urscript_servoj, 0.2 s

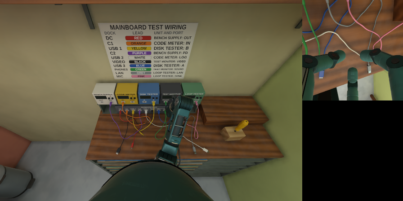R joints 22 22 110 24 -110 111, 491 -165 150, 8 -34 -94, -59 -78 23, 29, tips 0 -23 152, 20 12 152, -19 11 152. Torso joints 751. Base. Head 0 50. Camera 107 0 792, 64 0 -77, 0 -100 0
servoj([0.3832, 0.3885, 1.9198, 0.4233, -1.9263, 1.9373])
rq_move(205)
set_thumb([0.000, -0.023, 0.152])
set_index([0.020, 0.012, 0.152])
set_middle([-0.019, 0.011, 0.152])
set_torso([0.751])
set_base([0.000, 0.000, 0.0000])
set_head([0.0006, 0.8734])

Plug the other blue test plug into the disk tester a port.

servoj([0.4465, 0.4595, 1.7234, 0.5259, -1.9379, 2.1254])
rq_move(206)
set_thumb([0.000, -0.022, 0.152])
set_index([0.020, 0.011, 0.152])
set_middle([-0.020, 0.011, 0.152])
set_base([0.000, 0.000, -0.0001])
set_head([0.0000, 0.8708])
